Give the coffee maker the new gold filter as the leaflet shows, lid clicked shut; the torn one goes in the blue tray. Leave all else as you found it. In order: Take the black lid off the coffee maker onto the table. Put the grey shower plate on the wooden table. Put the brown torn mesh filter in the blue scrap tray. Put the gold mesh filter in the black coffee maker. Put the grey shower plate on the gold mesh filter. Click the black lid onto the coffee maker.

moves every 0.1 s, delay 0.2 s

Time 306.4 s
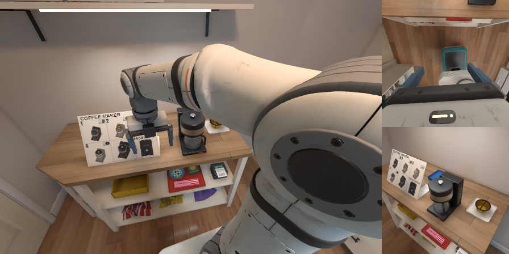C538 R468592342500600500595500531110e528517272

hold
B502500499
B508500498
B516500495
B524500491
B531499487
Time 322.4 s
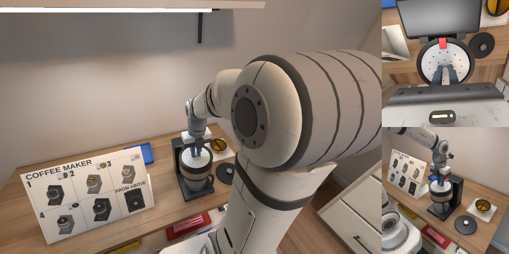C538 R506620361500600501594500533015e525517279

R479476529
R473483537
R469490542
R467495543
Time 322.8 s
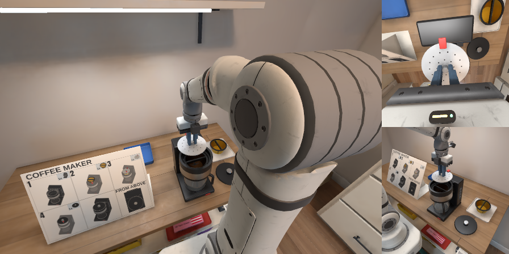C538 R499608370500600500594500533015e522518287

R467500543
R468503543
R468508543
R469514542
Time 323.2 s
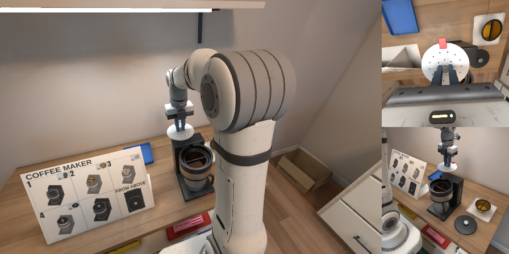C538 R485606388500600500594500533015e514523305

R470520540
R472526538
R475532535
R477538531
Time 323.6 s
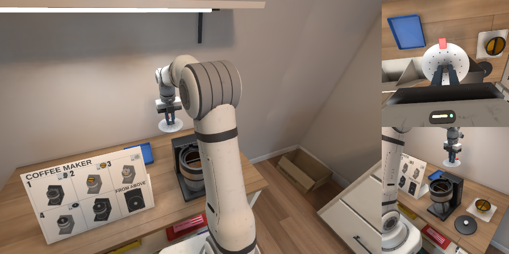C538 R472613405500600500594500533015e505532323

R480542526
R484546522
R487549518
R490551515
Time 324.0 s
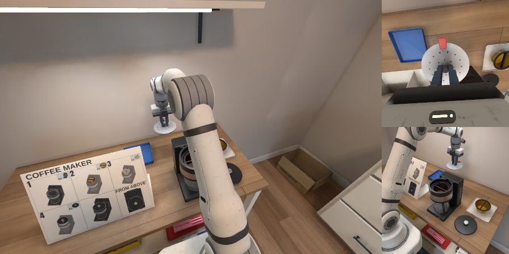C538 R463630417500600500594500533015e498544337

R492552512
R494553509
R495553506
R496552504
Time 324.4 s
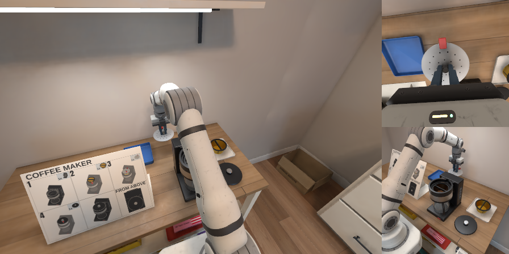C538 R459652424500600500594500533015e493556347

R498547503
R499539502
R500528500
R500519500
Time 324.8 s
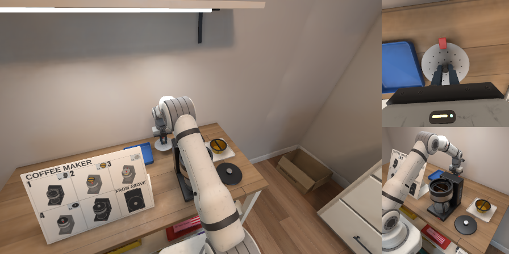C538 R457673425500600500594500533015e490567353

R500511499
R500504500
hold
hold
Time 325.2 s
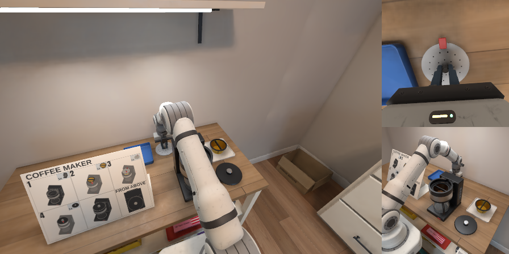C538 R457680425500600500594500533015e489569354

R500500500500500500514
hold
hold
hold
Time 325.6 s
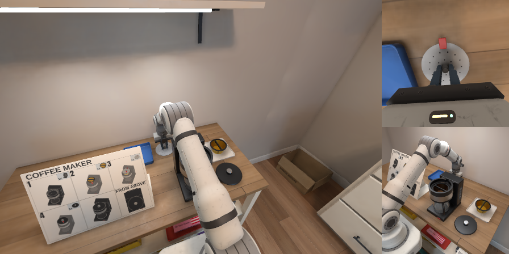C538 R457680425500600500594500533026e489570354

R501495500
R501488500
R500476499500497500500
R500463499500490500500
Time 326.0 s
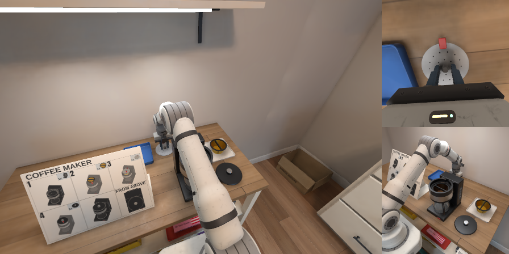C538 R457678425500600500594500533029e490568354

R501454498500485500500
R502449498500483500500
R503448496500482500500
R504447494500482500500
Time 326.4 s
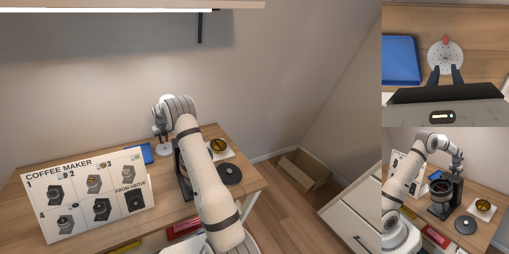C538 R458660425500600500587500550029e492559349

R506448491500482500500
R508448489500482500500
R512451485499482500500
R515453480499482500500
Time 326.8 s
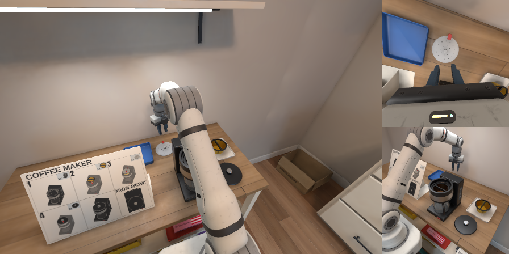C538 R460638422499600501570500571029e496548340

R519459475500482499500
R523466469500483499500
R528477463500483500500
R530487460499482500500
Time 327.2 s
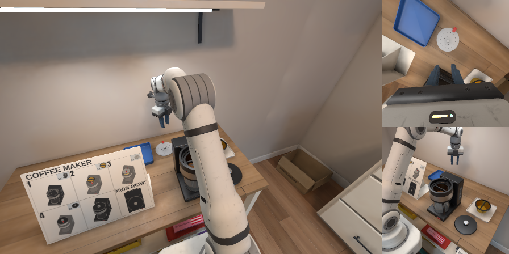C538 R468620411500600501549499587029e503536328

R531495458499482500500
R532499457500482500500
R533500457500482500500
R532499457500483499500
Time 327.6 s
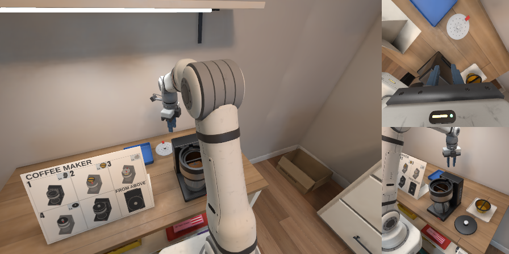C538 R481617394499600501524500597029e512525311

R532500458499483499500
R532500457499482500500
R531500459500482500500
R529500461500482499500
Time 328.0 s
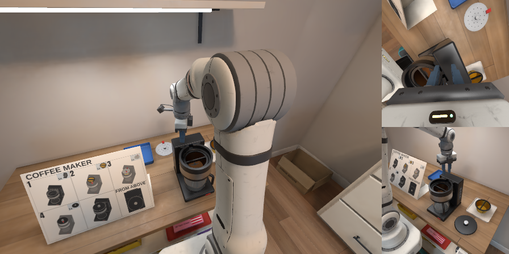C538 R495617376499600500498500600029e520519294

R524500467499482499500
R518500476499483500500
R511500486500487500500
R504499495500493500500
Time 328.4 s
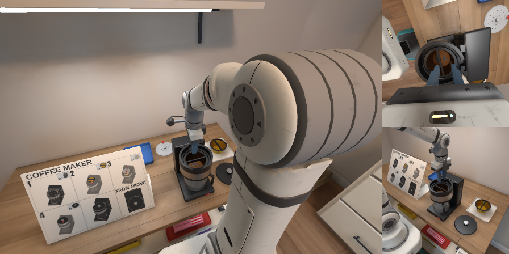C538 R505617362499600500472500596029e525517280

hold
R500500501
hold
hold
